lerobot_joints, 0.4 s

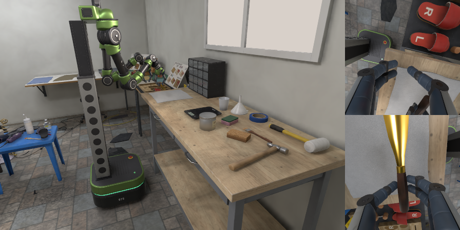R joints -40 15 107 -26 -90 -145, 491 62 102, 0 0 -100, -100 4 0, 16, tips 0 -18 145, 12 15 146, -12 16 147. L joints -8 -12 140 -11 -90 -166, 400 199 116, 0 0 -100, 98 17 0, 20, tips 0 19 145, 12 -18 146, -12 -18 146. Torso joints 688. Base. Camera -2 -1805 547, 28 89 -36, 95 -32 -3
{"right_j1.pos": -40.4, "right_j2.pos": 15.0, "right_j3.pos": 106.8, "right_j4.pos": -26.2, "right_j5.pos": -90.2, "right_j6.pos": -144.8, "right_grip.pos": 13, "right_thumb_x.pos": 0.0, "right_thumb_y.pos": -17.6, "right_thumb_z.pos": 144.9, "right_index_x.pos": 11.5, "right_index_y.pos": 15.5, "right_index_z.pos": 146.4, "right_middle_x.pos": -11.5, "right_middle_y.pos": 15.9, "right_middle_z.pos": 146.8, "left_j1.pos": -7.7, "left_j2.pos": -11.7, "left_j3.pos": 140.4, "left_j4.pos": -11.3, "left_j5.pos": -90.2, "left_j6.pos": -166.4, "left_grip.pos": 16, "left_thumb_x.pos": 0.0, "left_thumb_y.pos": 18.8, "left_thumb_z.pos": 145.2, "left_index_x.pos": 11.5, "left_index_y.pos": -18.2, "left_index_z.pos": 146.2, "left_middle_x.pos": -11.5, "left_middle_y.pos": -18.2, "left_middle_z.pos": 146.2, "t1.pos": 688.3, "forward.pos": 0.0, "left.pos": 0.0, "turn_left.pos": 0.0}

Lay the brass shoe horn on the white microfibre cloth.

{"right_j1.pos": -37.7, "right_j2.pos": 13.4, "right_j3.pos": 105.4, "right_j4.pos": -24.3, "right_j5.pos": -86.2, "right_j6.pos": -146.4, "right_grip.pos": 1, "right_thumb_x.pos": 0.0, "right_thumb_y.pos": -2.9, "right_thumb_z.pos": 139.2, "right_index_x.pos": 11.5, "right_index_y.pos": 4.7, "right_index_z.pos": 142.6, "right_middle_x.pos": -11.5, "right_middle_y.pos": 2.3, "right_middle_z.pos": 141.9, "left_j1.pos": -10.3, "left_j2.pos": -11.7, "left_j3.pos": 138.7, "left_j4.pos": -12.4, "left_j5.pos": -88.9, "left_j6.pos": -164.7, "left_grip.pos": 20, "left_thumb_x.pos": 0.0, "left_thumb_y.pos": 21.8, "left_thumb_z.pos": 145.2, "left_index_x.pos": 11.5, "left_index_y.pos": -21.2, "left_index_z.pos": 146.2, "left_middle_x.pos": -11.5, "left_middle_y.pos": -21.2, "left_middle_z.pos": 146.2, "t1.pos": 688.3, "forward.pos": -0.1, "left.pos": 0.0, "turn_left.pos": 0.0}
